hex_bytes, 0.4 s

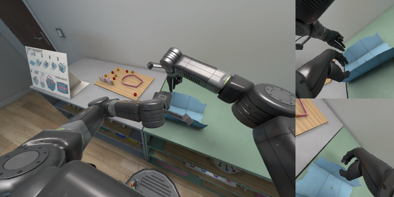R 137 390 448, 12 98 -18, 37 13 92, 23, tips 15 28 124, 24 66 125, 7 65 125, -10 40 66, -21 39 60. L 81 388 308, 11 95 29, -35 31 -88, 22, tips 15 -28 124, 23 -66 126, 6 -65 125, -10 -40 66, -21 -39 60. Base. Head 22 44. Camera 509, -1 73 69, 100 2 0

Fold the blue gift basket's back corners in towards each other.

85583A9498507FF7F1C1C8008008008008008008008008008008008008008008007F488193A80C7FC800C5B800800800800800800800800800800800800800800800800800800800800
